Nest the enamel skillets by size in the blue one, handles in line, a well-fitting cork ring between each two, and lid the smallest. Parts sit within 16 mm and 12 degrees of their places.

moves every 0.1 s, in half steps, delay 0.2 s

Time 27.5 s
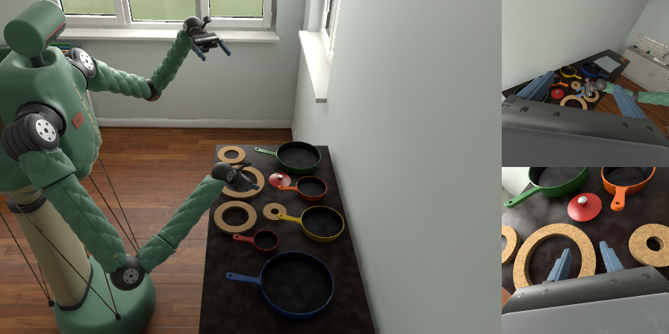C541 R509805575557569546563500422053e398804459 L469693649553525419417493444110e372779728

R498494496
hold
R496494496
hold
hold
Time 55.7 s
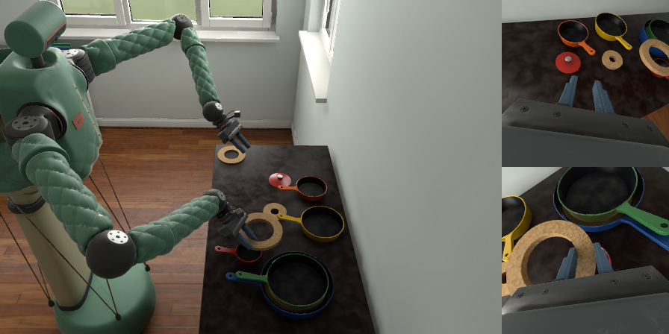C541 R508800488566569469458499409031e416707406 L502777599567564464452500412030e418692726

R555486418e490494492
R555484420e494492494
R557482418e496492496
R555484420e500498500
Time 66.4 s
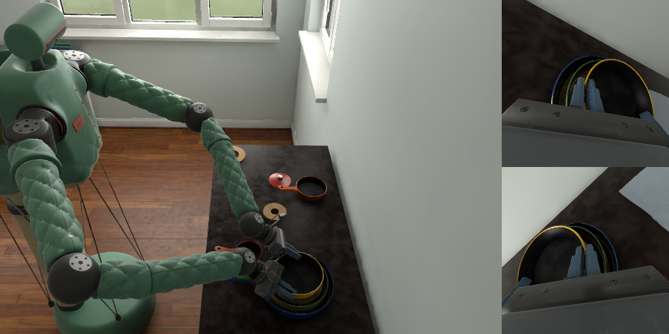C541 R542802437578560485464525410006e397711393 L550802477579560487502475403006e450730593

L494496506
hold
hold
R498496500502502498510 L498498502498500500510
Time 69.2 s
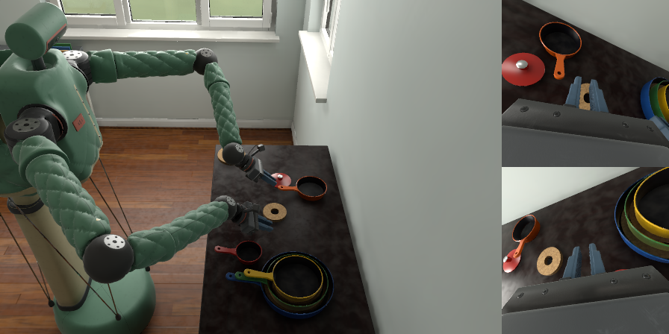C541 R525795509578560517509516402016e415708405 L531788563578562493505483402016e449710680

R474500597496480500500e552504550 L474490611504500502500e457484578
R474500597496480500500e552504554 L474490609e455488574
R474498599496480500500e552502558 L472488609504498500500e451488578
R474496597496482500500e552500560 L472488609e447488574
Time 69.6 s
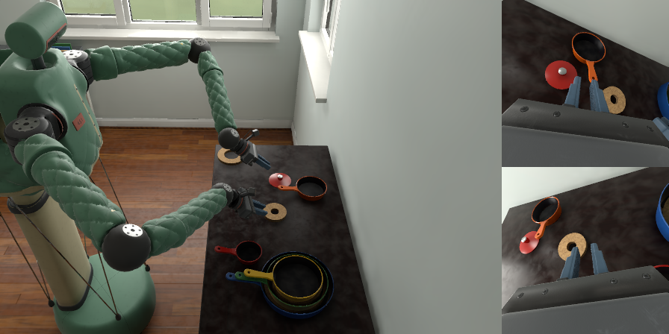C541 R520795527575561525522513403022e424709414 L526787584578563495506486401018e439706699

R474498597496482500500e552500564 L474490609504498502500e445488572
R474498597496480500500e550500566 L474490609e442490568
R473500595496480500500e549500568 L474490607504500500500e440490568
R472500597496480500500e549500572 L474490609504500500500e436492566
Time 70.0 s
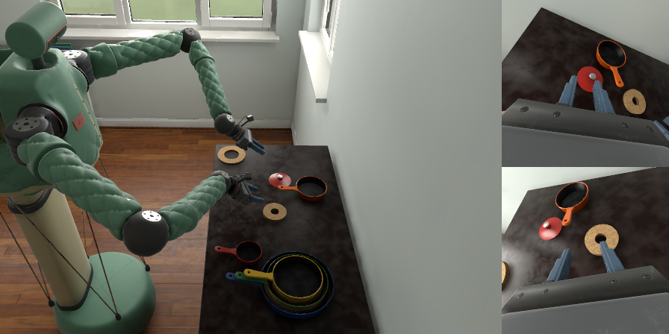C541 R514796551570562534537509408053e434708425 L520784611577563498507489401030e426703718

R472500597496480500500e549496576 L474490609504498500500e436490562
R471500595496482500500e547496578 L472490609504498502500e434490556
R473498593496482498500e543496578 L472488605504500502500e430490553
R473498595496480500500e543494582 L474488607504500500500e430494551
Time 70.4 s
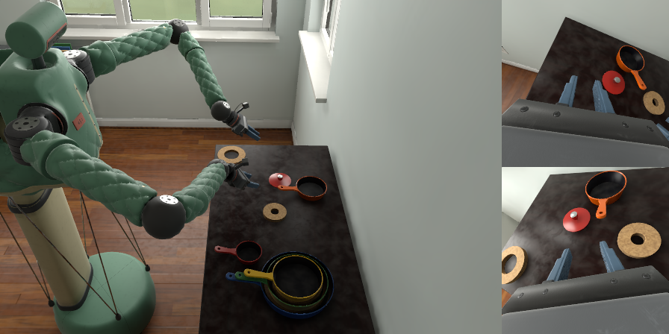C541 R509796573564563543551507414053e444707439 L514783635577563500507491401030e410700734

R473498593496482500500e539492585 L474490605504500500500e426496547
R473498591496482500500e535492585 L474488603504498502500e427496541
R473498593496482500500e535490589 L472486605504498502500e425496541
R471500591496482500500e531490591 L474488603504500500500e427500535
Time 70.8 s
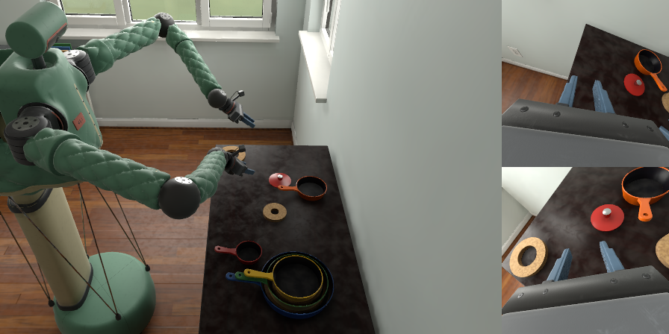C541 R504797594558565549562504422053e452705455 L509781659577564502507494400030e391698747

R471500593498482500500e527492593 L474488605504500500500e427496531
R473504589498482500500e525494593 L474490605504498500500e433498526
R473512587496482500500e522498597 L474488607504498500500e429502525
R477520579496484500500e517506591 L474490599504500502500e435514520
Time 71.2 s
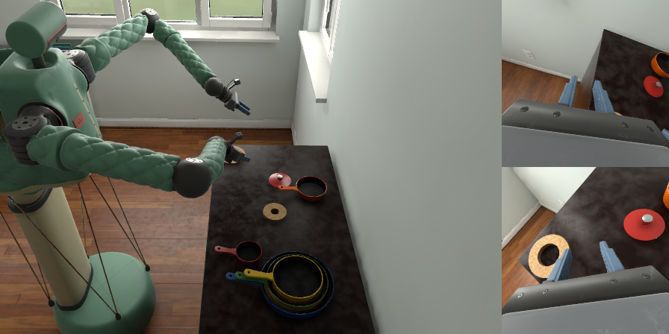C541 R499797612552566554571502430053e459703472 L504780679577564504508496400030e372697757

R484528553498490500500e510520568 L479490581e448518514
R491530524500496500500e506524542 L484492557502498500500
R494520504e503518526 L491492526
Re501514516 L496494506
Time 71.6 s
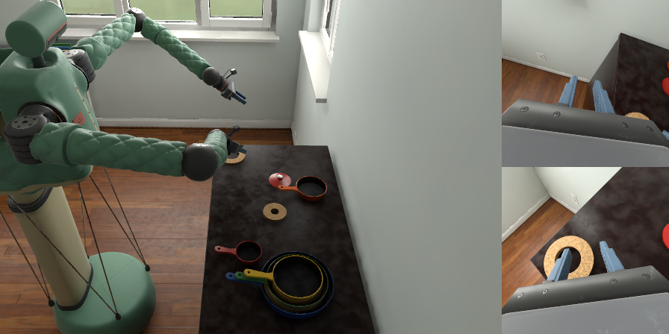C541 R494801631545568558579500439053e462704489 L499778703576565506509499400030e354699762

Le516496495
hold
hold
hold
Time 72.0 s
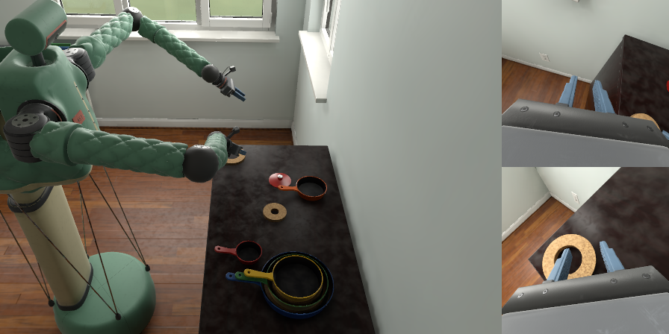C541 R494805633544568559580500440053e462706490 L498777708576564507509500400030e352698763

hold
R498498496 L498494494
R498496492 L498494492
L498494492
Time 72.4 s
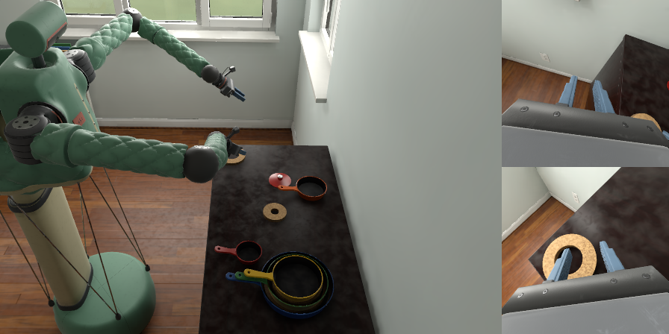C541 R493805634544568559580500440053e462706490 L498778709576564507510500400030e351699763

hold
hold
hold
R500514504e501528516
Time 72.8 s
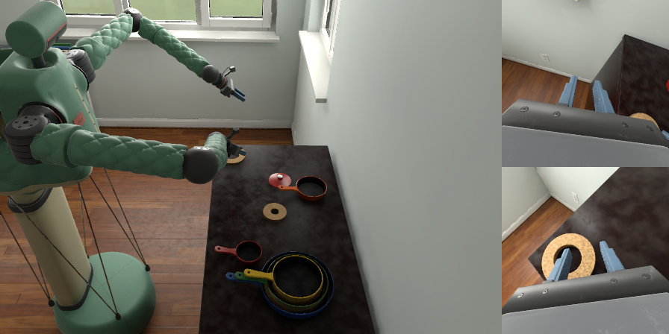C541 R493805633544568559580500440053e462706489 L498777708576564507509500400030e351699763

R504530508e499556514
R504540508e497560516
R504540506500500498494
R502534504
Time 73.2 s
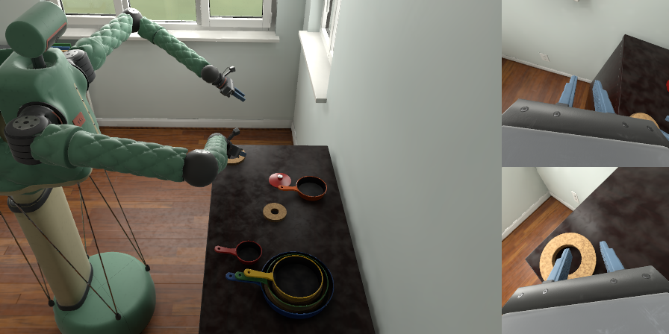C541 R494809634544568559580500440053e462712489 L498777708576564507509500400030e351700763

R496530498
R498512496
hold
R498498498
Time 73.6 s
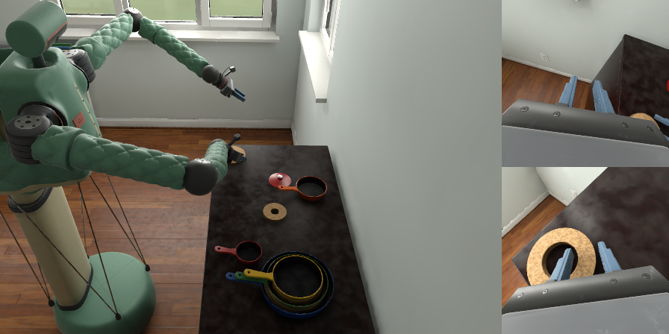C541 R495817635545568558580499440047e461721490 L498777708576564507509500400030e351699763

R498498498500500500460
R498496498500500500460
R498496498500500500490
R498498498500500500490
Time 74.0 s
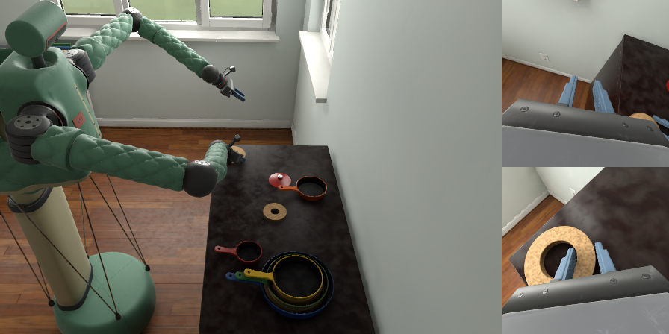C541 R495818635545568558580500440032e461722490 L498777708576564507509500400030e351699763

R498498498500500500490
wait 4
R498474492e504478508
R501452480500502500500e506458498
R512450450500508500500e501460470
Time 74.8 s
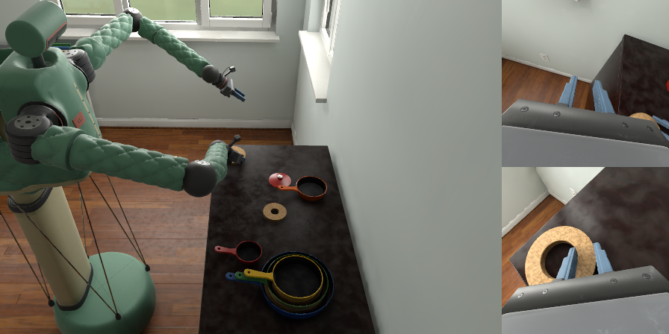C541 R495818635544568559580500440031e461722490 L498777708576564507509500400030e351699763

R521462417500514500500e492478440
R528474397500516500500e485490424
R530482391500518500500e483492429
R530488391500518500500e481492431
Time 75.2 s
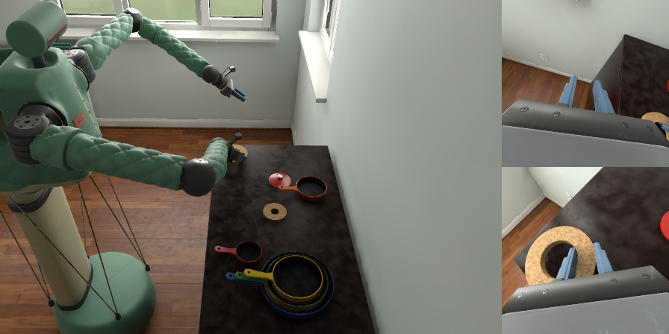C541 R498809625548568556576500435031e460714481 L498777708576564507509500400030e351699763

R530486393500518500500e480490435
R528486393500520500500e475494431
R528486393500520500500e474496433
R528486391500520500500e472496435
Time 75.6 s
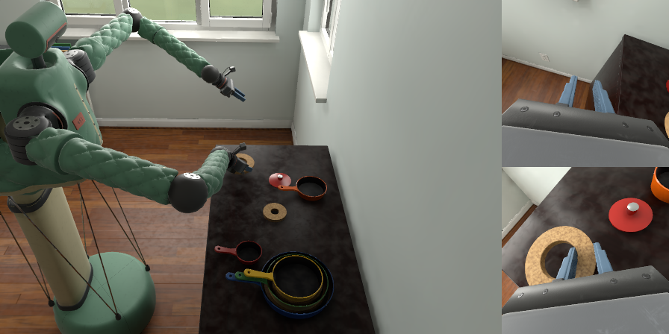C541 R504806604554568550568500427031e455712462 L498777708576564507509500400030e351699763

R528486391500518500500e472490441
R528486393500518500500e470490441
R530486391500520500500e468492441
R528486395500520500500e470490449
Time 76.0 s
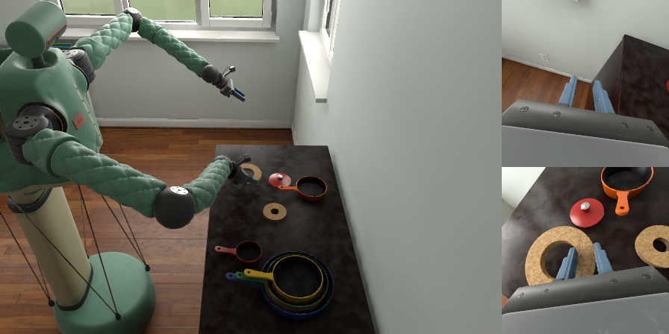C541 R511803578561568540555500417031e447710445 L498777708576564507509500400030e351699763

R528486391500520500500e468492451
R528486393500520500500e468490453
R528486391500520498500e466492453
R528486389500520498500e466494457
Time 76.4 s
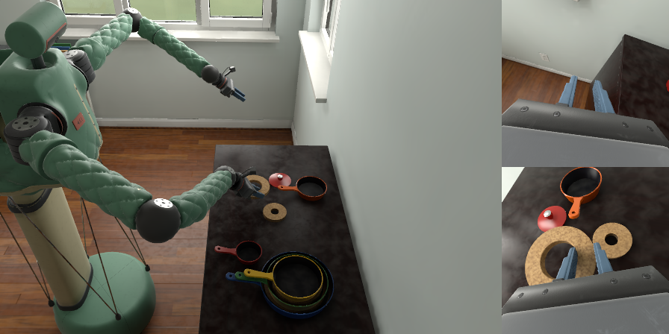C541 R518801554566568531542500409031e439707431 L498777708576564507509500400030e351699763

R528484391500518500500e466492459 L498496498
R528484391500520500500e469492463
R528486391500520500500e471490467
R528486393500520500500e471492469
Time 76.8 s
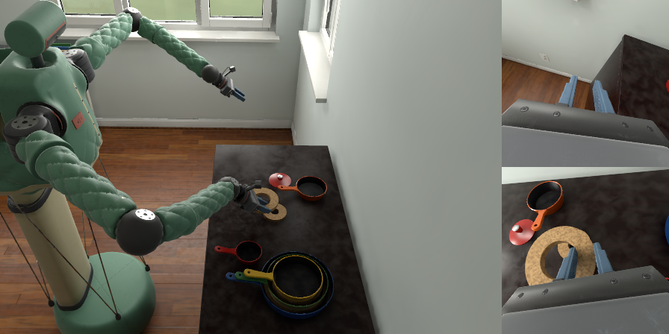C541 R524798530570568521529500404031e429705419 L498777708576564507509500400030e351699763

R526486393500520500500e473494473
R526486391500520500500e475492475
R526486389500518500500e475492477
R526486389500518500500e475494479
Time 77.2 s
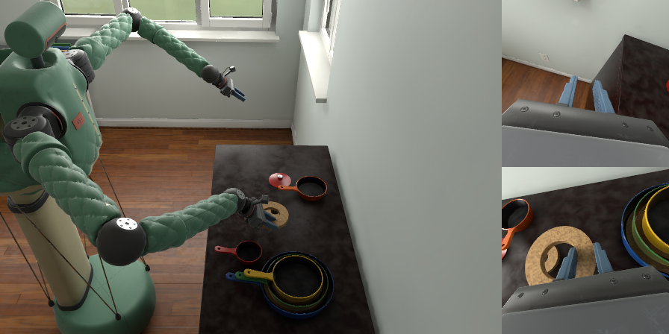C541 R530796507573568510514500401031e421703410 L498777708576564507509500400030e351699763

R528482393500520500500e481496485
R526486393500520500500e485496487
R526488391500518498500e486498489
R526488393500518498500e488500490
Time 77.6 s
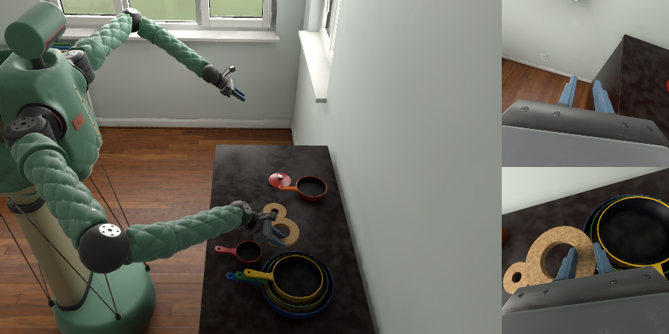C541 R537793483573568500499500400031e413701403 L498777708576564507509500400030e351699763

R524490393500518500500e492500494
R524498397500518500500e498504498
R521510407498516500500e504510504
R512522440498510500500e512514510
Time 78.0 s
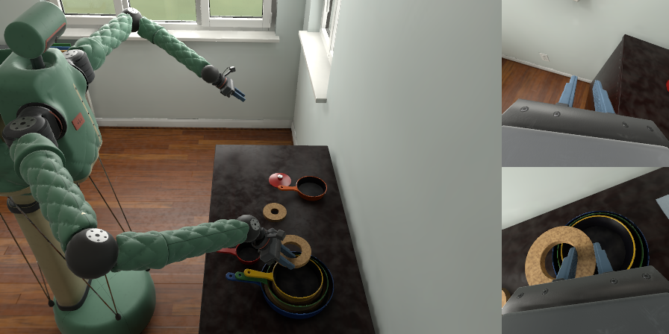C541 R543791459573568490486500401031e407700399 L498777708576564507509500400030e351699763

R505528470500506500500e518516513
R502518490
hold
hold
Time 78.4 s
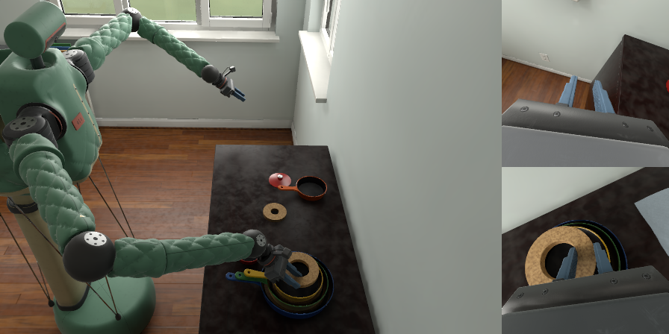C541 R546796445571568483478500403031e407701399 L498777708576564507509500400030e351699763

hold
hold
hold
R498498500
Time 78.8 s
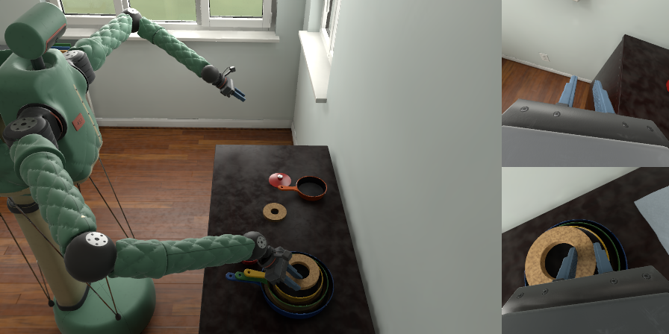C541 R546796445571568483477500403031e407702399 L498777708576564507509500400030e351700763

R498498502
hold
hold
hold
R496516498
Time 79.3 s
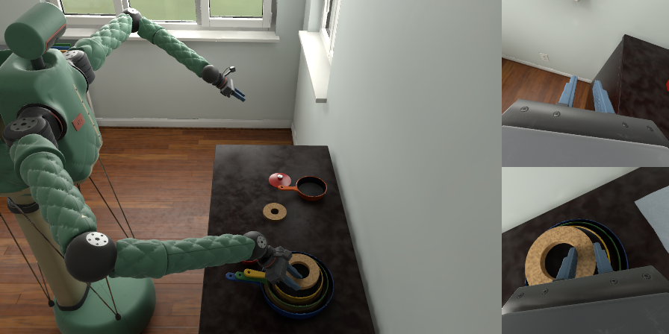C541 R546797445571568483477500403031e407702399 L498777708576564507509500400030e351700763

R496534498502502500500
R496538498
R498534500e521516517
R496530500
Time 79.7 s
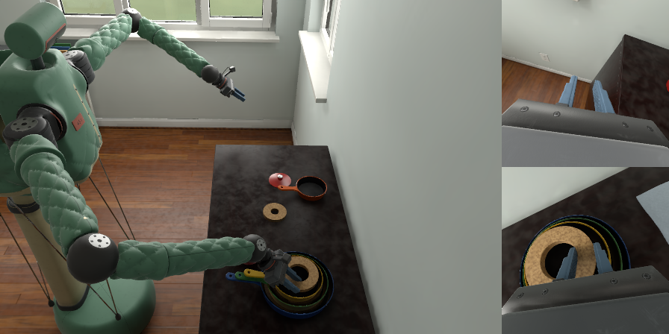C541 R546801445571568483476500403031e408704399 L498777708576564507509500400030e351700763

R496520500
R496512500
hold
hold
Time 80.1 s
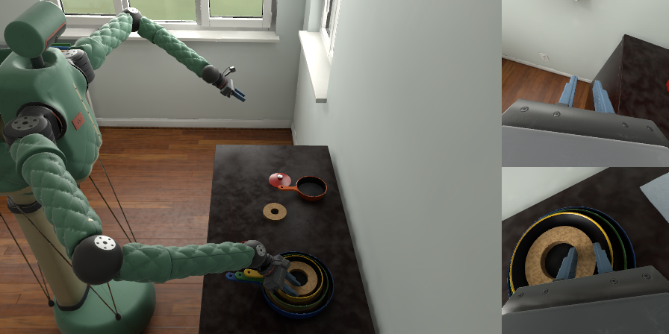C541 R546808445571568483476500403031e409707401 L498777708576564507509500400030e351699763

hold
R498498498500500500510
R498498498500500500507
hold
hold
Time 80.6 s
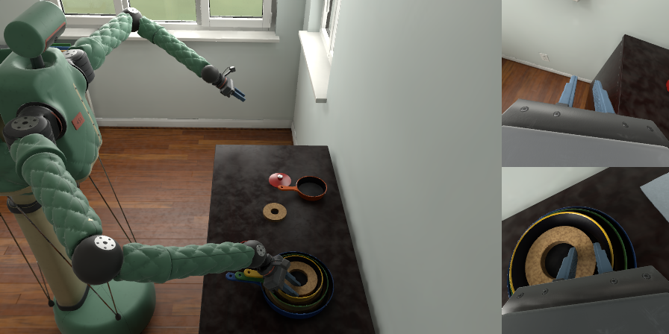C541 R546808445571568483476500403033e409707401 L498777708576564507509500400030e351699763

R498492500 L500496494
R498472500 L513500476500502500500
R498452500 L530506453498504500500
R500442512502498500500e510476506 L546510432494504498500
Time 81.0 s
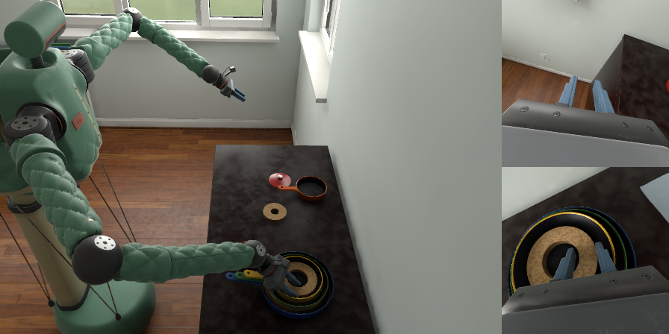C541 R546807445571568483476500403038e409707401 L498777707576564507509500400030e352699763

R505442530504498498500e516476511 L557512420494504498500
R514458562504498498500 L561514414494504500500
R519482589506496498500 L559510414494504498500e605500460
R520496603506496498500 L557514414492504498500e603502456
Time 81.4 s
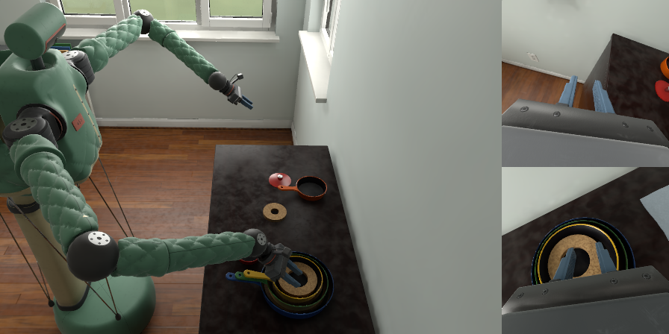C541 R547795450572568485477502403038e408702400 L509780692577564502506496400030e366700759

R520500601506496496500 L559512416492504498500e602506452
R520500603508496496500 L557512416494506498500e598512448
R518500601508496496500e558518558 L555512416494506498500e596516446
R518498601506496496500e560518562 L555510414494504500500e592518441
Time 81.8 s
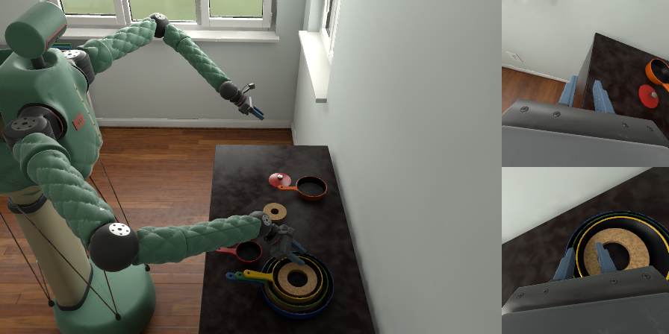C541 R552795470574567489480506402038e418703407 L522784675577564497503491400030e386700750

R520498603506494496492e560520566 L557510412494504500500e594518435
R520502601508494498500e556524566 L557514416494506498500e590520433
R522500601508496498500e554522566 L557512416494506498500e583522429
R520500603508496496500e557524574 L557512416494504498500e581524427
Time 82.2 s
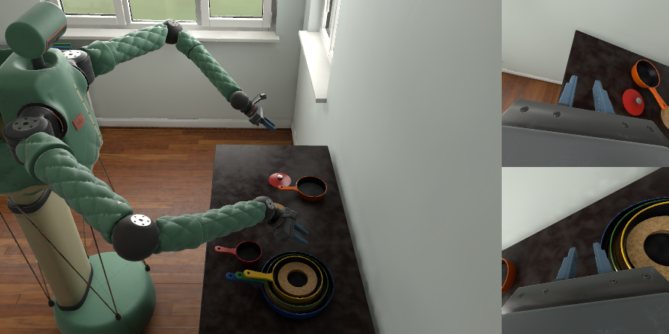C541 R557796495576565496484513402030e428706418 L536788654577563490499486401030e404703739

R520500599506496496500e553524574 L557512418492504498500e577524425
R518498603506496496500e551526578 L557510414492504498500e579524419
R518500601508496498500e547528578 L555514416494504498500e575528417
R520500603508494496500e547528582 L557510412494506498500e573528411
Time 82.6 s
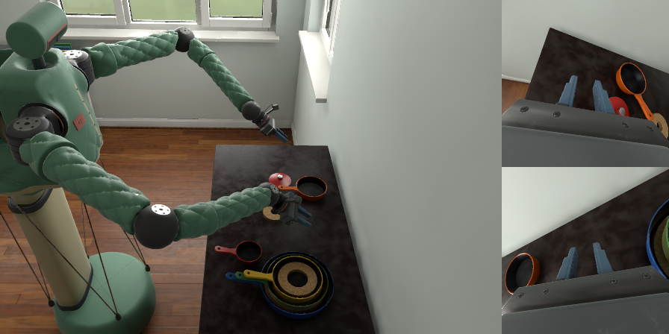C541 R563797518577563502487518402030e438710430 L550791635577562484495480402030e419707725

R520500601506494496500e545530584 L557512416494506498500e567528409
R520498603506496496500e543530588 L557512414494504498500e563528406
R520504599508496498500e539532589 L555516418494504498500e560530402
R518512597508496498500e535538591 L553522420494504498500e556532400
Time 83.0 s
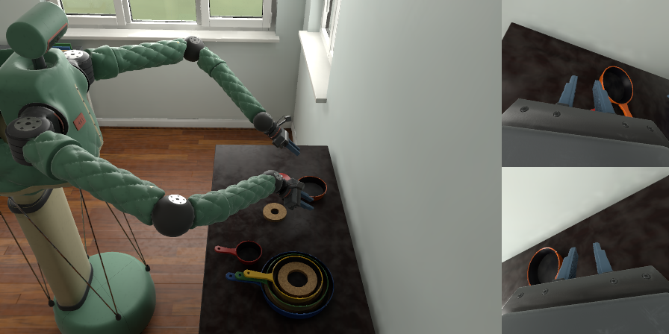C541 R568797540579561508491523403030e446714444 L563795616576561478491476403030e432711710

R515518591506496496500e531542591 L549532426494504500500
R510530564e523544577 L532538449
R503534534502498498500e512540554 L515536473498502498500
R498520512 L502522490
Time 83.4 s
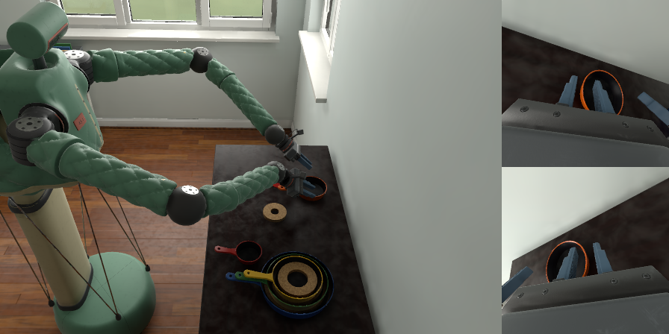C541 R573801561579559513495528404030e453720460 L575801600576560473489472405030e442716692

R496504502 L496504498
hold
hold
hold
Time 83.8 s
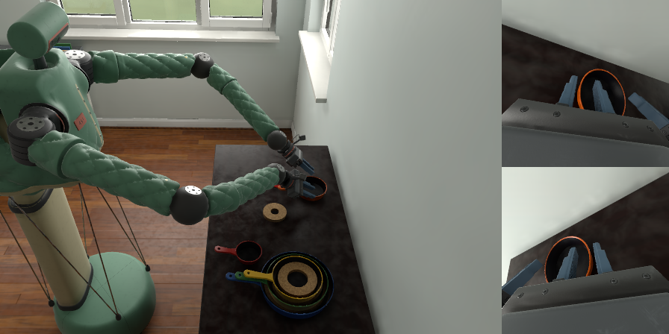C541 R573806564580559514495529404030e454724464 L576806597576559472488471405030e444721688

hold
L496500502
L496500502
L496500502
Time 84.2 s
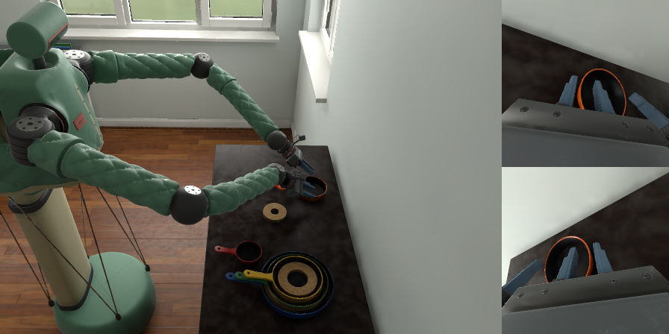C541 R573806563580559514495529404030e454724465 L576806598576559472488471405030e444721688

hold
hold
hold
R508516500 L506518494
R518536501500500500489 L516536489502500500489
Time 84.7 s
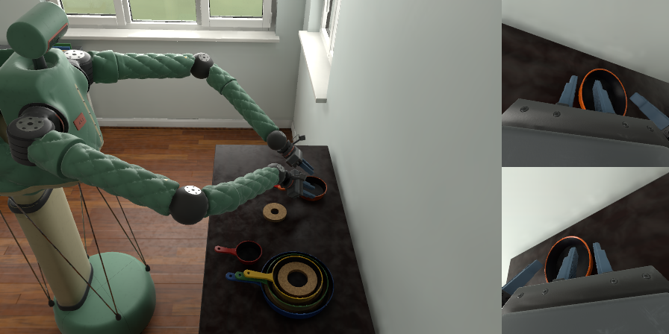C541 R573806563580559514495529404030e454724465 L576806598576559472488471405030e444721688

R514544507 L512544488
R504538508e508532546 L502534488
R498518506 L494520494
hold
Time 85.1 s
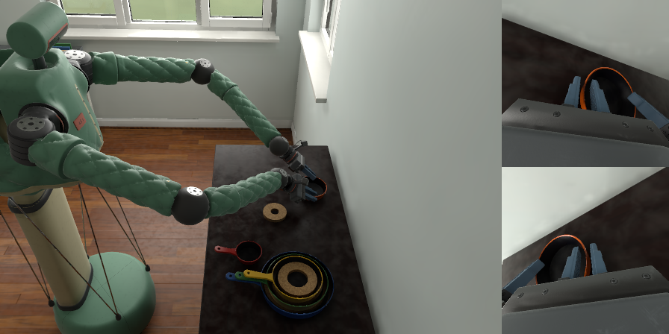C541 R576814564580559514495529404019e454729469 L579814596576559473488472405019e445726683

hold
R496496498500500500481 L494498498500500500480
hold
hold
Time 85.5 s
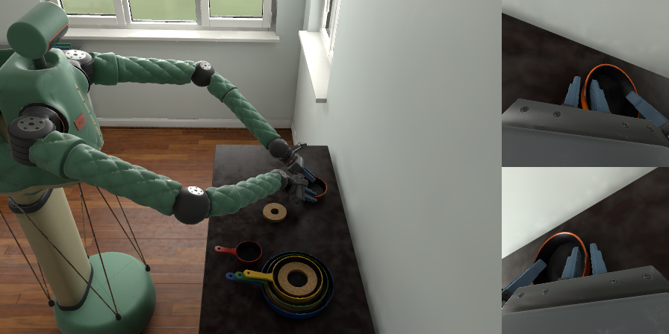C541 R576815565580559514495529404009e455729470 L579815596576559473488472405010e445729682

hold
hold
hold
R498476494 L496478494e513484478
R495454482502502500500 L493454482e515470479
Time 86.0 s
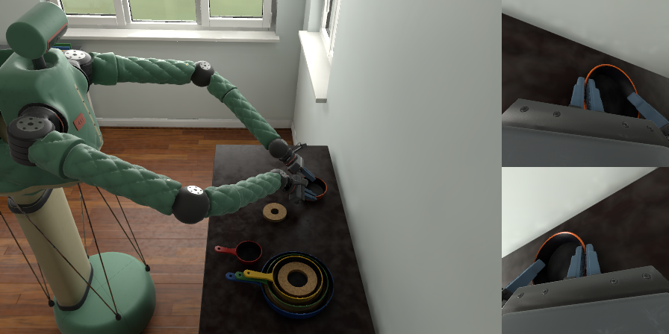C541 R576815565580559513496528404006e455729470 L579815596576559474488473405006e445729682

R488444450 L486444450498504500500e519472467
R475454419502504500500 L477456419e522490449
R472466399502506500500 L474466401498506500500e526498435
R474476397 L476476397498506500500e525502427
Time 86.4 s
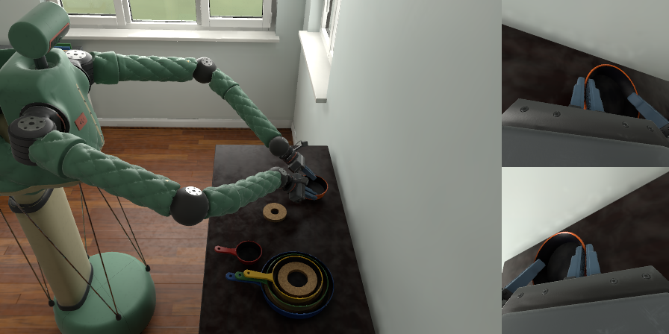C541 R575808560580559512495528404006e454724464 L578809591576559473488473405006e447723681

R476480395502506500500 L478480397498506500500e525506423
R474482399 L478484399496506502500e521508425
R474480399502506500500 L476482399496506502500e521508421
R474476401502506500500 L476478401496506500500e519504421
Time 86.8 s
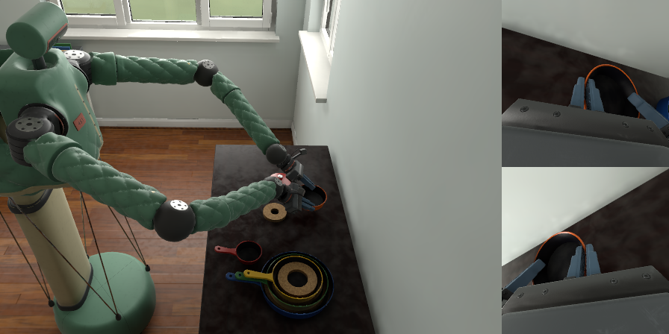C541 R569803536580559510491528404006e446720446 L573803566575559471484473405006e450722671

R472476401502506500500 L474476401498506500500e517504419
R472478403502506500500 L474476403498506500500e517506415
R474476399502506500500 L476476399498506500500e513504413
R474480401502506500500 L476480401498506500500e513508409
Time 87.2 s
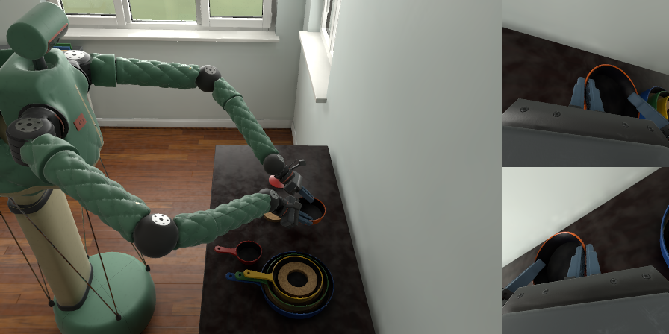C541 R564799513580559507487528405006e437716429 L569799543574559468480473406006e454721658

R474480401500506500500 L476480401496506500500e511508408
R474478403500506500500 L476478403496506502500e509506406
R474478401502506500500 L476478403498506502500e503508406
R472478399502506500500 L474480399498506500500e502510396
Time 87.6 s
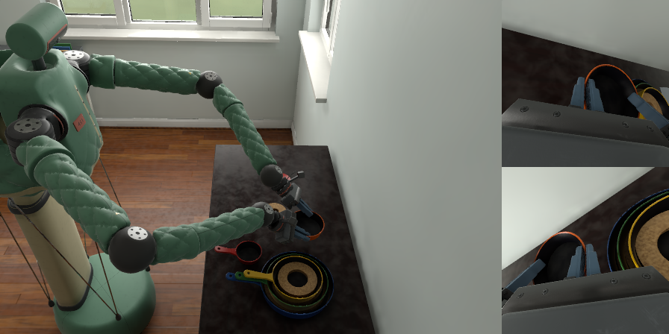C541 R558795491581559504484528405006e425712415 L565795521573559465477473407006e456720642

R472478399502506500500 L474478399496506500500e498508396
R474478405502506500500 L476478405e492510400
R474480403500506500500 L476480403498506500500e490512392
R474484403500506500500 L476484403e484516391
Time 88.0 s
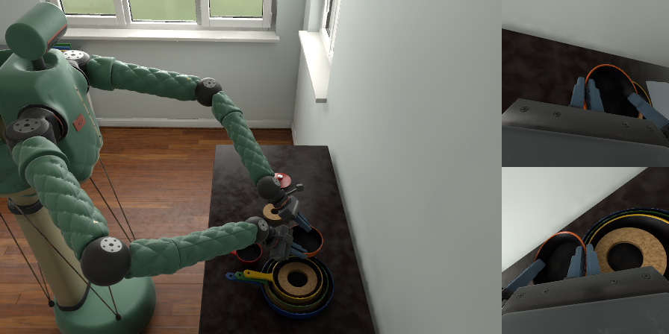C541 R553791468581559501480528406006e412708403 L560792498571559462473473407006e457719625

R475490405502506498500 L477492405498504502500e478522387
R477502417502506498500 L477502417496504502500e474528397
R484516445 L484516447
R491524476 L489524476498502500500
